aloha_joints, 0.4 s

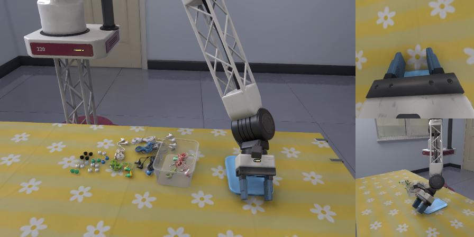R joints -51 48 46 54 87 -35 134, 759 751 24, 74 0 -67, 0 -100 0, 50. Camera 1315 558 558, -87 -3 -49, -4 100 2
[-0.897, 0.830, 0.806, 0.939, 1.511, -0.617, 2.337, 0.54]

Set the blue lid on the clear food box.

[-0.928, 0.793, 0.841, 0.967, 1.503, -0.635, 2.381, 0.54]
